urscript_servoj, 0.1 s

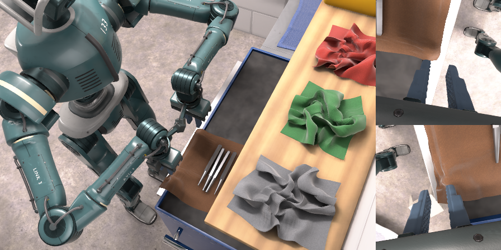R joints 67 38 -73 120 75 -101 -13, 373 -123 448, 1 0 -100, 100 0 1, 22. L joints 71 25 -78 113 75 -100 -4, 369 50 450, 1 1 -100, -100 0 -1, 23. Torso joints 498. Base. Camera 736 -403 1417, -34 39 -86, 86 49 -12
servoj([1.1692, 0.6704, -1.2753, 2.0869, 1.3089, -1.7577, -0.2253]) # right
rq_move(203) # right
servoj([1.2461, 0.4383, -1.3678, 1.9795, 1.3168, -1.7467, -0.0772]) # left
rq_move(202) # left
set_torso([0.498])
set_base([0.000, 0.000, 0.0000])

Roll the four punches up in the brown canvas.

servoj([1.1717, 0.6696, -1.2728, 2.0872, 1.3126, -1.7605, -0.2244]) # right
servoj([1.2507, 0.4378, -1.3661, 1.9793, 1.3228, -1.7485, -0.0768]) # left
